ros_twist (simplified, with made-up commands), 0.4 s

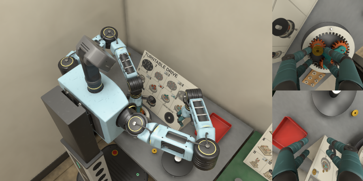R 363 -296 150, 0 0 -100, -71 70 0, 46, tips 19 -31 131, 19 31 131, -19 31 131, -19 -31 131. L 256 -28 109, 0 0 -100, -83 -55 0, 29, tips 19 23 131, 19 -23 131, -19 -22 131, -19 23 131. Base. Camera -288 -620 1310, 42 45 -79, 70 -71 -4

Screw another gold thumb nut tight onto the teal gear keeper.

right_twist: {linear: {x: 0.000, y: 0.000, z: 0.000}, angular: {x: 0.00, y: 0.00, z: 0.00}}
right_gripper: {position: 0.046}
right_thumb: {thumb_x: 0.000, thumb_y: 0.000, thumb_z: 0.000}
right_index: {index_x: 0.000, index_y: 0.000, index_z: 0.000}
right_middle: {middle_x: 0.000, middle_y: 0.000, middle_z: 0.000}
right_ring: {ring_x: 0.000, ring_y: 0.000, ring_z: 0.000}
left_twist: {linear: {x: 0.000, y: 0.001, z: -0.001}, angular: {x: 0.00, y: 0.00, z: -0.09}}
left_gripper: {position: 0.020}
left_thumb: {thumb_x: 0.000, thumb_y: -0.009, thumb_z: 0.000}
left_index: {index_x: 0.000, index_y: 0.013, index_z: 0.000}
left_middle: {middle_x: 0.000, middle_y: 0.010, middle_z: 0.000}
left_ring: {ring_x: 0.000, ring_y: -0.013, ring_z: 0.000}
cmd_vel: {linear: {x: 0.000, y: 0.000}, angular: {z: 0.000}}
